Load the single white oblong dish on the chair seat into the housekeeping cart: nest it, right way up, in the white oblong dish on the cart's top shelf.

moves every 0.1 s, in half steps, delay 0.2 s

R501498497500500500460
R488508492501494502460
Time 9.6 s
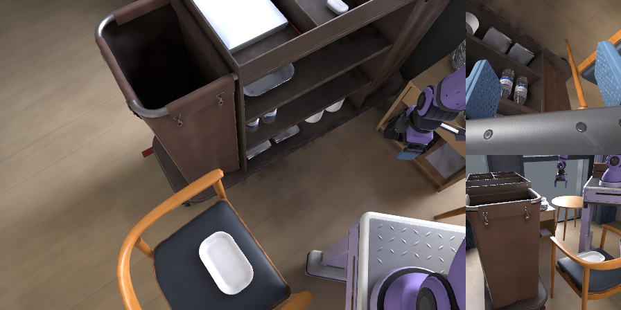C567 R611724351501600500482500402094e604575315

R469524483504482505460
R450540474508472508460
R436550466509466511500
R427558461509460511500
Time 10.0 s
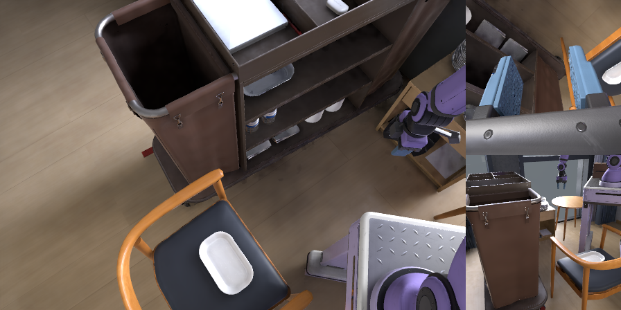C567 R602730347496600503498503400024e605578318

R425560460512458512500
R420562460512456512500
R422562459510456513500
R419560458510458513500
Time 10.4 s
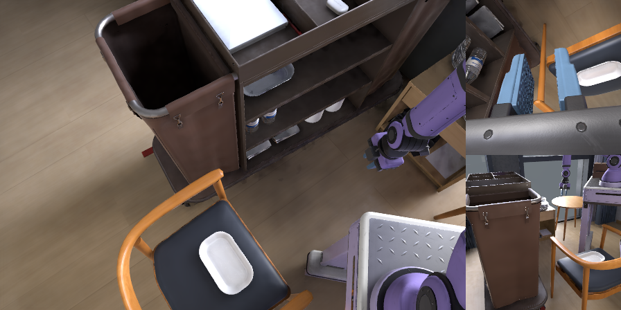C567 R585745338485599508530512405024e606589329

R419560458512458512500
R422560459512458512500e464582554
R422562459510456513500
R424560458510458513500
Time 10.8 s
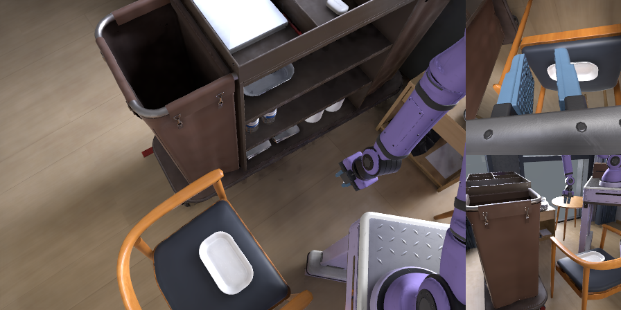C567 R569757330475596509554522419024e599606341

R421562457510456513500
R422560459510458513500
R421560457512458512500e430586525
R421562457512458512500
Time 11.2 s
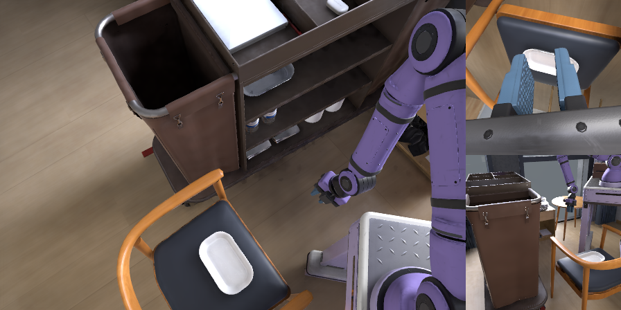C567 R551771322463593505575533442024e585626350

R421562457510456513500
R421560457510456513500
R421560457512458512500e422578496
R424560458511458511500
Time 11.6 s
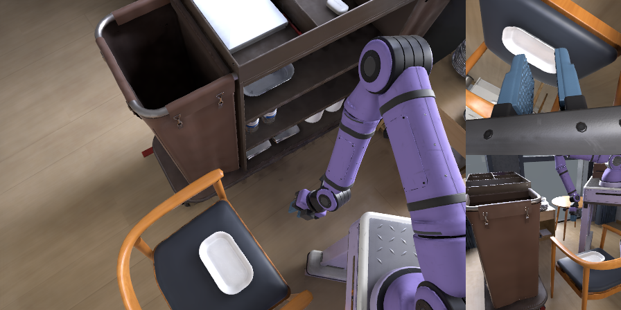C567 R533786312453588498585544473024e568645352

R423560457509458511500
R422560455510458513500
R424560458510458513500e434570478
R424562458510458513500e439570474
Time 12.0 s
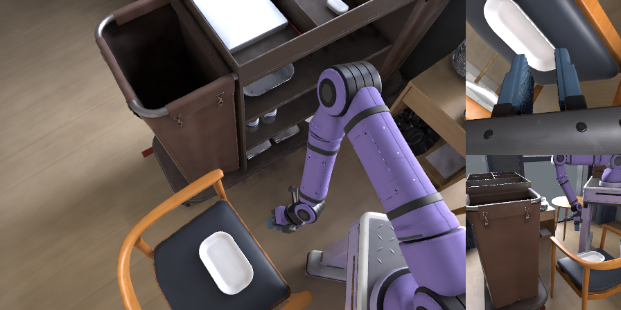C567 R516800303448585489585553504024e551661349

R429562461511460511500e442568470
R436558462509464511500e448562470
R445554467508470509500e458558472
R457548475507476506500e470552476
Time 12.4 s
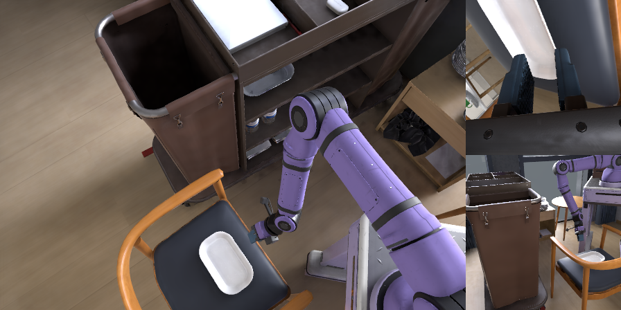C567 R499815293445581477572559536024e538676343

R469542483504482505500e481544482
R483528490502490504500
R496510495
hold
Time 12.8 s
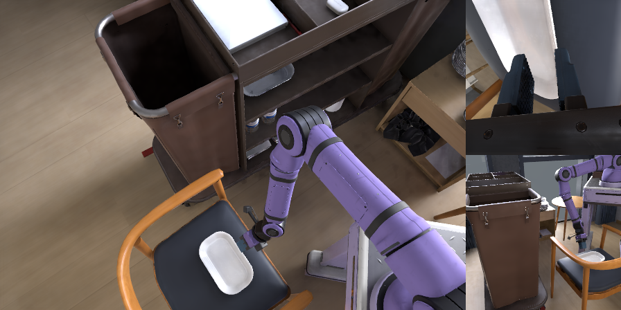C567 R493824290446580473566560545024e534685339

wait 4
R502496499
hold
hold
R501502497501500502500
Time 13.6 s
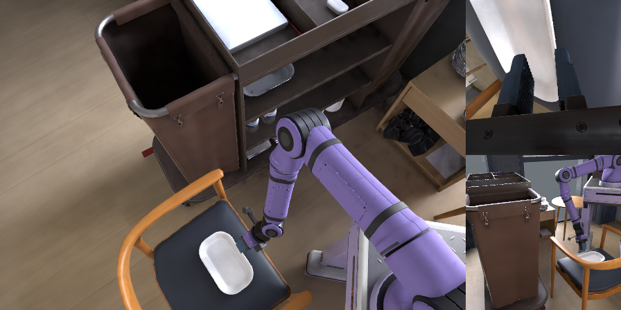C567 R493823290446580473566560545024e534685339

R503526497497498508500
R504550494492498512500
R495546489493500514500
R485532485494500511500
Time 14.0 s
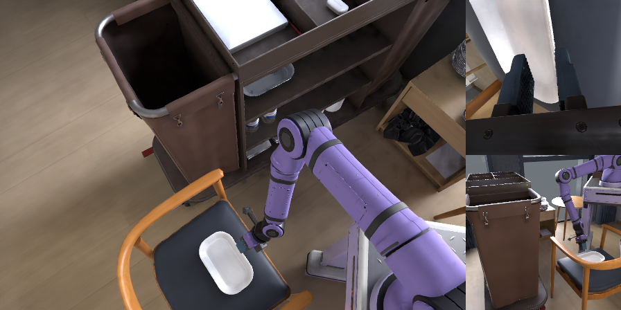C567 R493829289442576470563565544024e540694340

R481520486496500506500e517540493
R485516489
R492508492
hold
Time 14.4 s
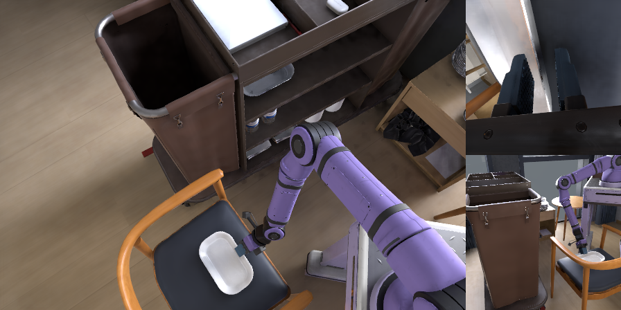C567 R490835287438572468559569542024e544703338

hold
R501498497501500502476
hold
hold
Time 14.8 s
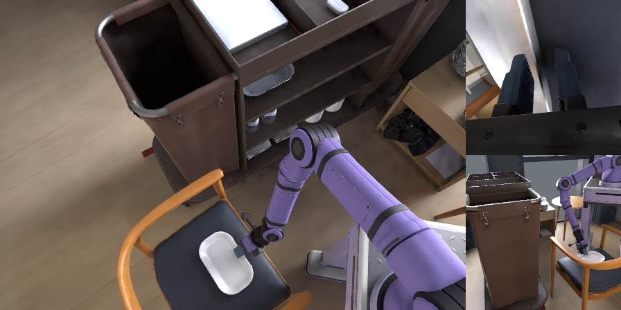C567 R489836286438572468559569542024e544703338

hold
hold
hold
hold
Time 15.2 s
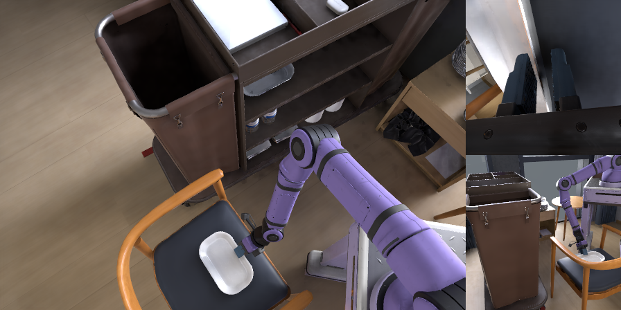C567 R489835286438571468559570542004e544704338

hold
R500500500
R500490500
R500474500
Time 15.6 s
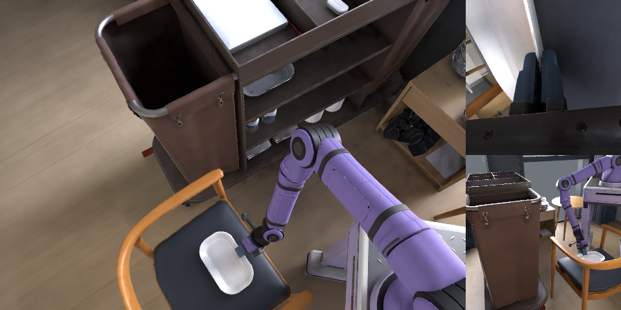C567 R489835286438571468558570541003e544704338

R499452498500500500500
R498442496e495452515
R500462496e502470510
R501484497e502492504
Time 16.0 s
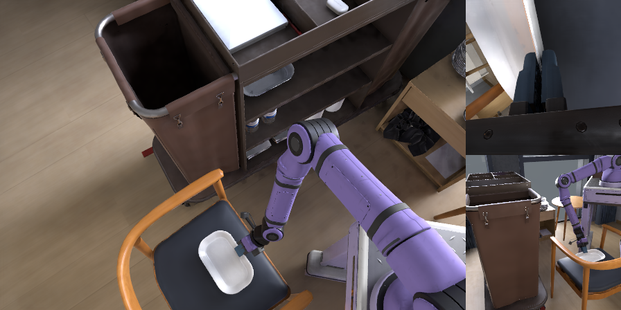C567 R489827286438572468559569542003e541695340

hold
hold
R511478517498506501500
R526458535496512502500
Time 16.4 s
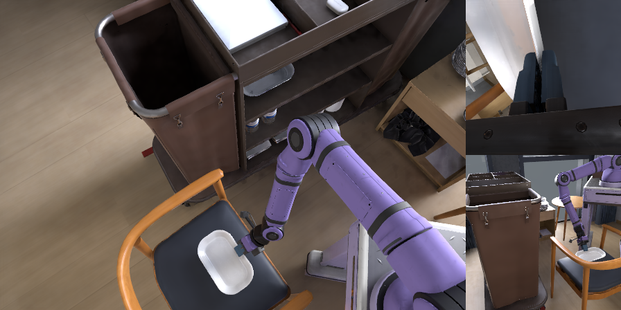C567 R489825286438572468559569541003e541694341

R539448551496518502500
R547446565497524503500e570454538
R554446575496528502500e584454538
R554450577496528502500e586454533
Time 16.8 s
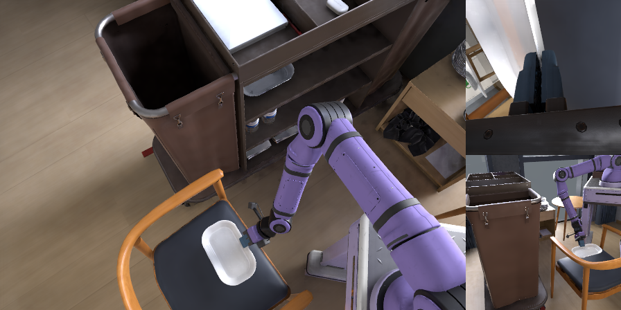C567 R497815297434571475563571532000e552684348

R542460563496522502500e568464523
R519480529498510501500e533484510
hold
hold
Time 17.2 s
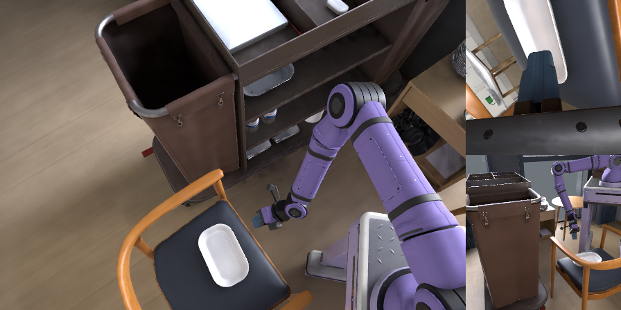C567 R505807309430570484567572520000e565677352

R487518479503494497524
R472540460507490491500
R464548452508488488500
R465548454508486488500e410528462
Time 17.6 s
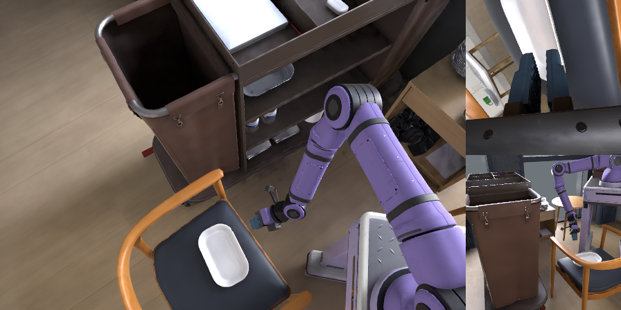C567 R502812305433572483568569524024e557679350

R468546455508486488500e416528460
R468546455507488491500e424532458
R480548474503494501500
R491554489496498510500
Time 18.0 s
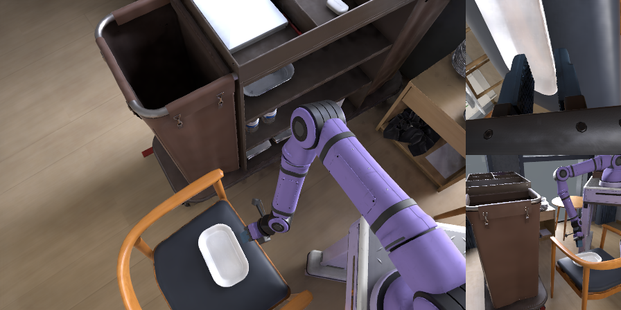C567 R494823296441579481571561534024e539686342

R486542493493500514500
R477530488495500513500
R478522490497500508500
R486516493e508526492
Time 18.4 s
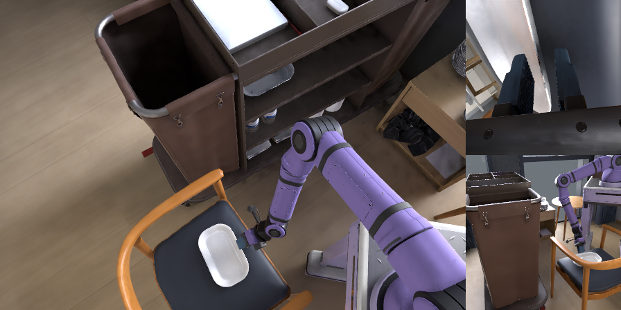C567 R490833293435573477565569533024e545700340

R494506496
hold
R499498498
R499498498500500500476
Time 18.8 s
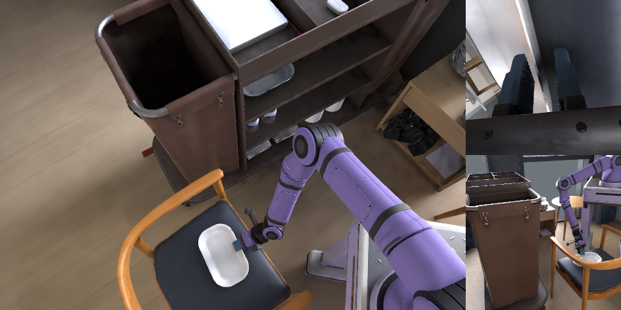C567 R488835292434572477564569532024e546703339

hold
R502498499
hold
R504494498
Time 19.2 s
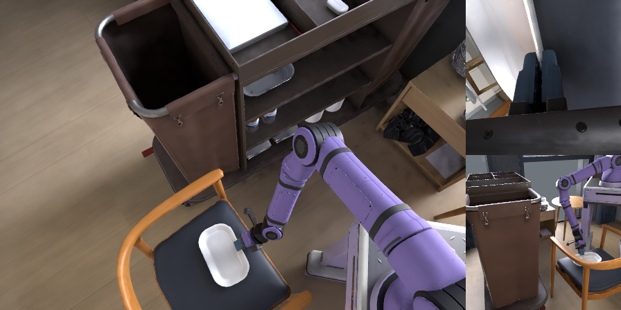C567 R488835292434571477564570532003e546703339

R504482498
R499462498
R497444497
R498450496e497460512
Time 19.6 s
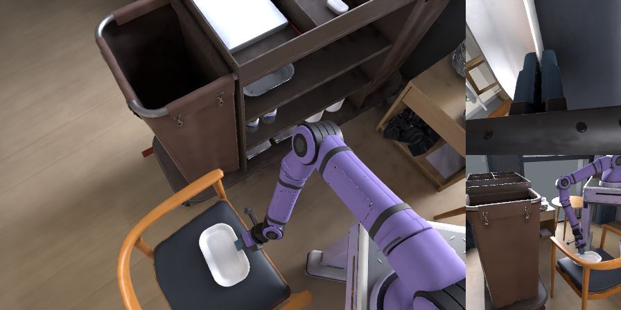C567 R488830292435572477565569532003e544699340

R499474498
hold
hold
hold
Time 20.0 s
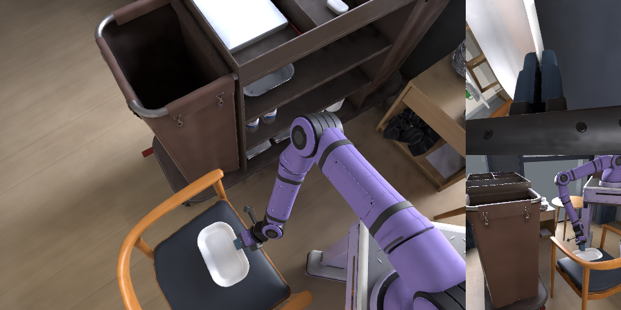C567 R488825292435572477565569532003e543694342

R513478514501508502500
R527460532502514504500
R541454550502520504500
R551454563501526502500e557458532
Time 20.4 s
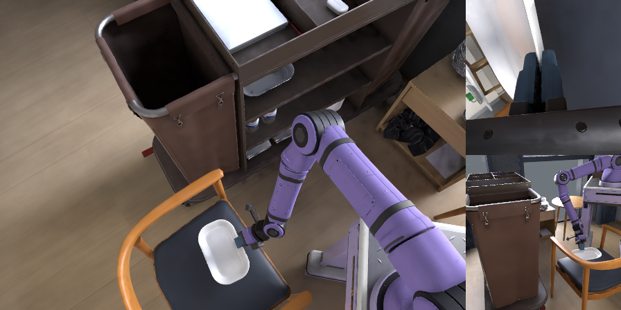C567 R490821296433571481566570529003e546690344

R558452571502530504500e571458533
R560452575503532503500e573458530
R559454577503532503500e574458527
R560454579502530504500e575458523
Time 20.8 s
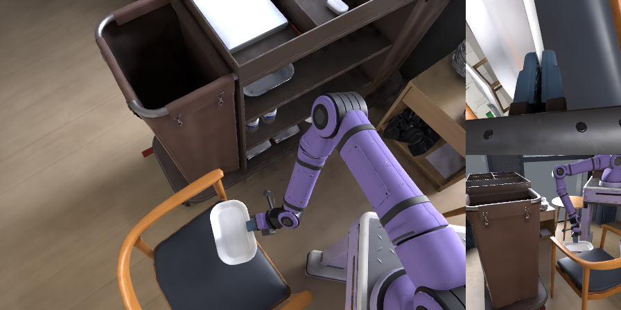C567 R504810313429570500570570513003e559680351

R560452579502530506500e576458520
R560452579502532506500e576456516
R559452577502532504500e572456511
R558450580502532504500e571454509
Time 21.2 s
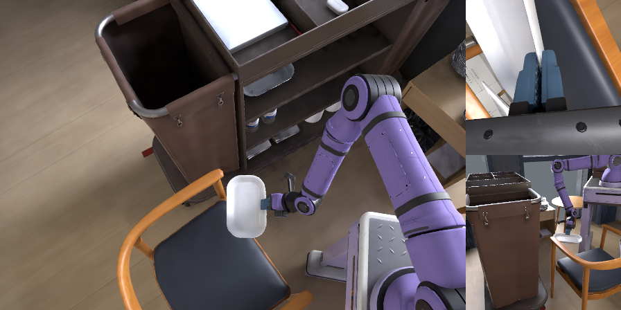C567 R515801329429568516569572499003e576670355

R555450579502530506500e570454505
R556450581502530506500e568454502
R556450581501530506500e565454499
R553450580501530506500e557454495
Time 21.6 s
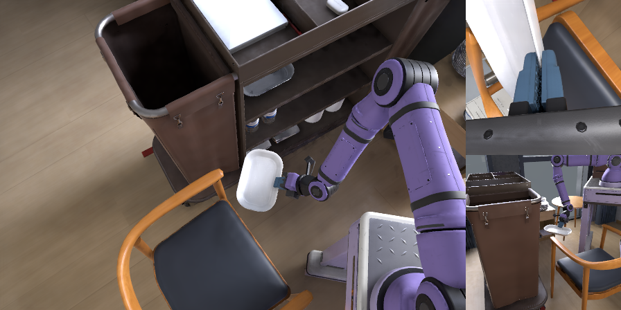C567 R528790347433566534565574483003e591660356

R555450583502530506500e553452493
R553448584502530504500e551454492
R546450583500530504500e544456490
R541448587501530506500e535458490
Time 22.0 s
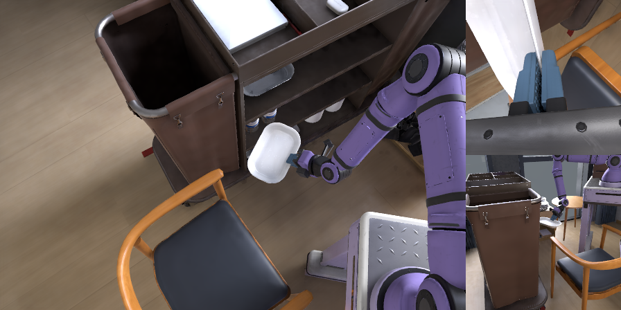C567 R541779368442564550556577468003e603649355

R534450590502528506500e522460491
R524450592502530506500e508464492
R506452597503530507500e490470496
R490458593504526505500e473478498
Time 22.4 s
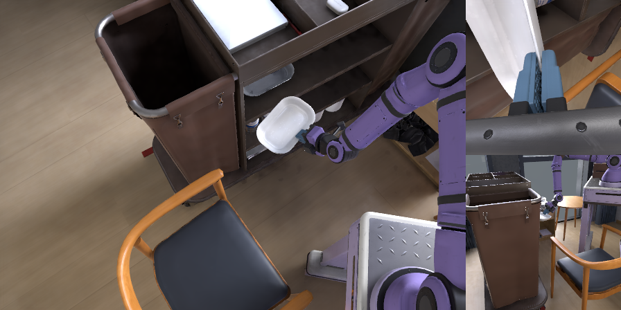C567 R547769386450561561545579458003e608640352

R470460593504522505500e458486503
R459466587504520505500e447494503
R450474582505518502500e440502506
R445480580504514500500e437510505
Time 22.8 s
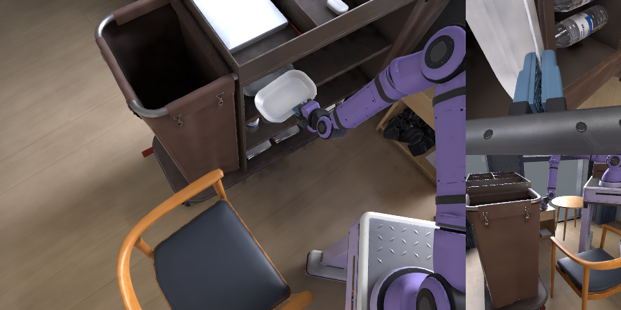C567 R541762407460558571534581452003e600636353

R449486569503508501500e445516504
R456492560503506501500e454520504
R465496550503504501500
R471498540
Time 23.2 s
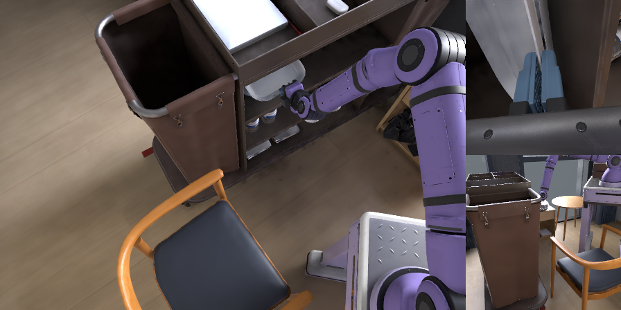C567 R529759425466557575530582451003e588639354

R485498521
hold
hold
hold
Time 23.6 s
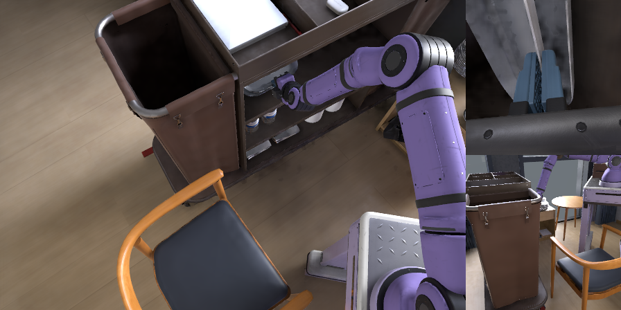C567 R526760429466556575530582452003e583641354

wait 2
R492506506499500498500
R482516514495502493500
R485520515490502491500
R492516512485500491500
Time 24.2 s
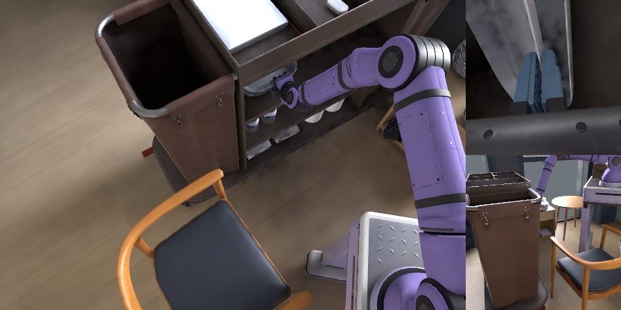C567 R523763431469560574532580449003e579643354

R498512505483500492500
R497508499485500491510
R502500499491500493509
R502496499
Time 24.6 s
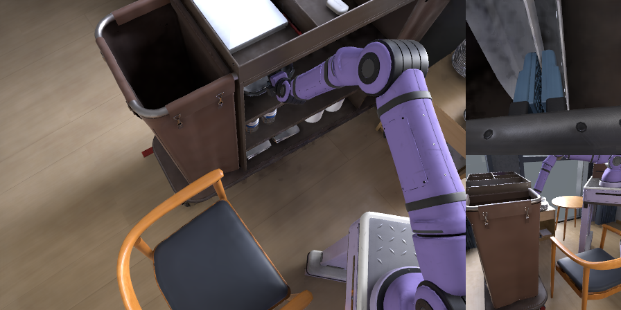C567 R523766433473570566537571440007e570643353

hold
hold
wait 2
R504490490509500505500
R508482479517500510500e553500508
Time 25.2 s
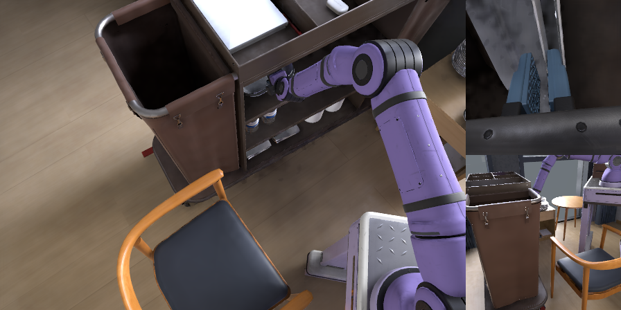C567 R523765433473570566537571440012e569642352

R516474471523500512500e567498509
R522470465521500513504e563494506
R529476451515500509500e553486502
R535484439506500504518e540478498
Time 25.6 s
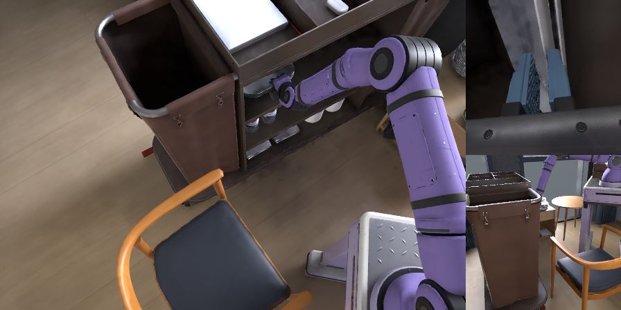C567 R527761426468557576530582451016e581641354

R541486428e537470495
R548482419500500500540e540464492
R547478421500500500540e537462491
R541476433500498500539e531466491
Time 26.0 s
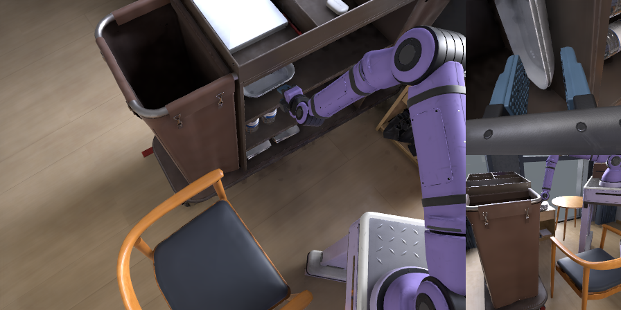C567 R535758412467556576530583452055e590634353

R526486459e519480494
R509494485e506494498
hold
hold
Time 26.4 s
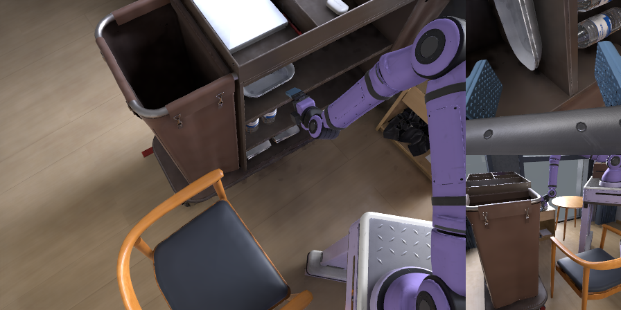C567 R540755402467556576530583452094e595630351

hold
hold
hold
hold
